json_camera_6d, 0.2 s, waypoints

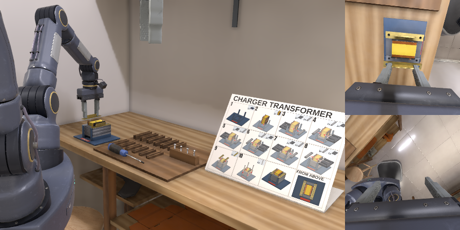R -40 -141 599, -3 97 24, 20 25 -95, 110. L -371 -4 1539, -3 97 24, -67 16 -72, 51. Base. Camera 493, 3 -97 -25
{"right": {"position": [-0.040, -0.141, 0.599], "rotation": [0.979, -0.019, 0.205, 0.203, 0.246, -0.948], "gripper": 0.110}, "left": {"position": [-0.371, -0.004, 1.539], "rotation": [0.737, 0.185, -0.650, -0.675, 0.158, -0.721], "gripper": 0.051}, "base": [0.000, 0.000, 0.000]}

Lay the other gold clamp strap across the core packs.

{"right": {"position": [-0.040, -0.141, 0.599], "rotation": [0.979, -0.020, 0.205, 0.203, 0.247, -0.947], "gripper": 0.110}, "left": {"position": [-0.371, -0.004, 1.539], "rotation": [0.737, 0.187, -0.649, -0.675, 0.158, -0.720], "gripper": 0.041}, "base": [0.000, 0.000, 0.000]}
